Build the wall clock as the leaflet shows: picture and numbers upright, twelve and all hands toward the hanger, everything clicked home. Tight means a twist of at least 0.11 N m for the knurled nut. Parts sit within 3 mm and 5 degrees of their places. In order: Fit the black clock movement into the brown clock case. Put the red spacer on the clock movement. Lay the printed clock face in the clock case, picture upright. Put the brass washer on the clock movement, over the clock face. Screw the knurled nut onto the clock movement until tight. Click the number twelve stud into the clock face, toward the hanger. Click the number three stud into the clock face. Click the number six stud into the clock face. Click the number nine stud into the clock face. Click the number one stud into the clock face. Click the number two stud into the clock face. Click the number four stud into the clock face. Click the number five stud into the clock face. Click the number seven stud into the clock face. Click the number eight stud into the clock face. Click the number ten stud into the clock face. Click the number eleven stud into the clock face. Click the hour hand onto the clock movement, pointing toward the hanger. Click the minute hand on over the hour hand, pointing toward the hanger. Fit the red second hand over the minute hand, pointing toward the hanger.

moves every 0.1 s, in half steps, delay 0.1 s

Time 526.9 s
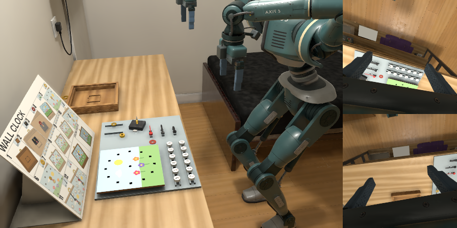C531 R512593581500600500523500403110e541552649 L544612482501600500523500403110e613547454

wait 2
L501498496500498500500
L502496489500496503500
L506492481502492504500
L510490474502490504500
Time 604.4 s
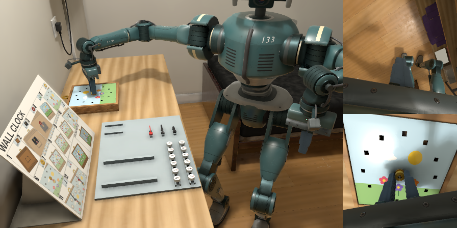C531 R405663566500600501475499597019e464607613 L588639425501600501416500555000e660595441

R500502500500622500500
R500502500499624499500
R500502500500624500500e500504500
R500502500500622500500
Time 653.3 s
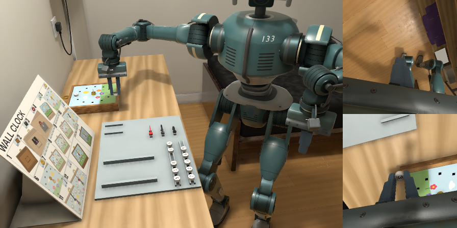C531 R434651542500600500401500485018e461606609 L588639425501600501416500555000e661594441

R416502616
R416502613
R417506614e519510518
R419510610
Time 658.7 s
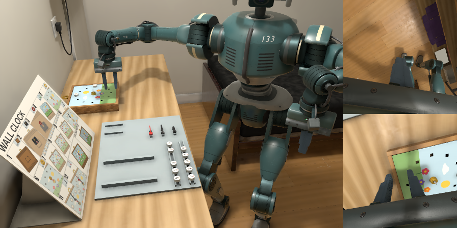C531 R434651547499600502401499486031e464608612 L588639425501600501416500555000e660594441

R587502392
R587502392
R587500392
R589500394
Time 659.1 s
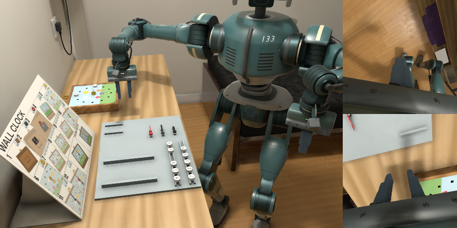C531 R452651525499600502401499485031e453599596 L588639425501600501416500555000e660594441

R587500392e464448381
R588502391e473446371
R586500391e486452363
R587504392e498464361
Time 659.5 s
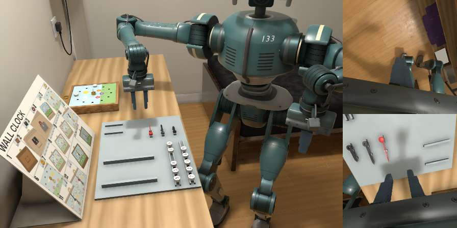C531 R470651503499600502401499485031e448588569 L588639425501600501416500555000e660594441

R587510392e511474360
R583518397e523482365
R571532413e526496387
R556544432e524510413
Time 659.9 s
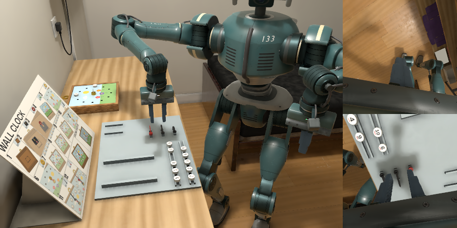C531 R487654482499600502401499485031e451585542 L588639425501600501416500555000e660594441

R531548458497500497500e515516449
R513542480
R503526494
hold
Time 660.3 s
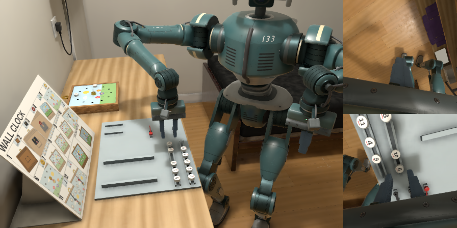C531 R493662474500600501401500485031e454587534 L588639425501600501416500555000e660594441

hold
hold
R500514500
R499528499501500501500
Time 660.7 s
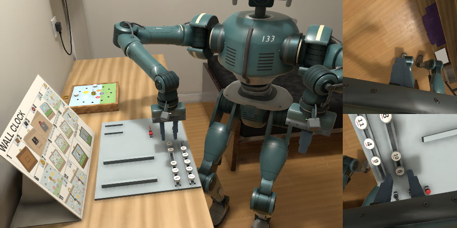C531 R493664474500600501401500485031e453588534 L588639425501600501416500555000e660594441

R499532499
R500526500
R501514501
R500504500
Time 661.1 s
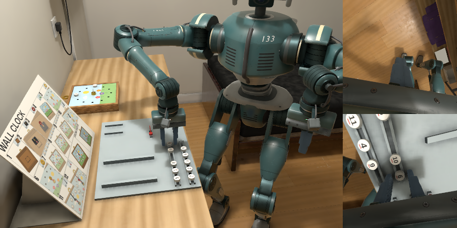C531 R493669474500600502401500486031e454590533 L588639425501600501416500555000e660594441

hold
hold
R500500500500500500469
hold
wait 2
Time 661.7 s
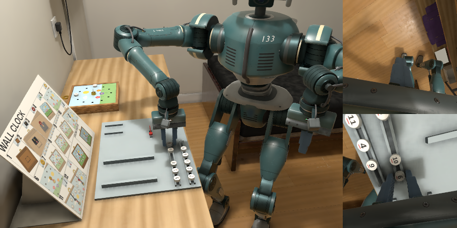C531 R493669474500600502401500485019e454590533 L588639425501600501416500555000e660594441

hold
hold
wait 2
R500484500
R499464501
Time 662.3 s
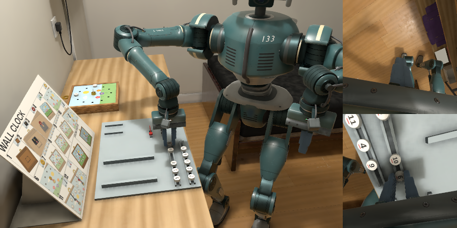C531 R493668474500600502401500485018e454590533 L588639425501600501416500555000e660594441

R489440514
R476428535
R453434565
R434452591
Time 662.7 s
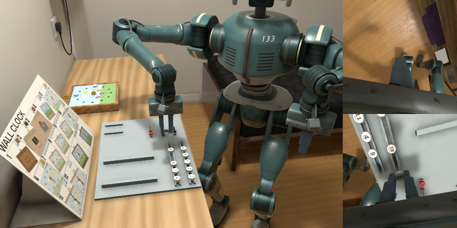C531 R488655481500600501401500485018e451585544 L588639425501600501416500555000e660594441

R421474607
R420490612e488522648
R417498614e503530646
R417500614
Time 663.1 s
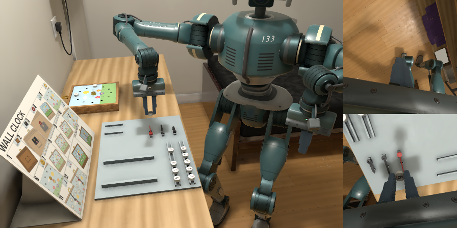C531 R471651504500600501401500485018e448590574 L588639425501600501416500555000e660594441

R417502614
R417502614
R417502614
R417502614
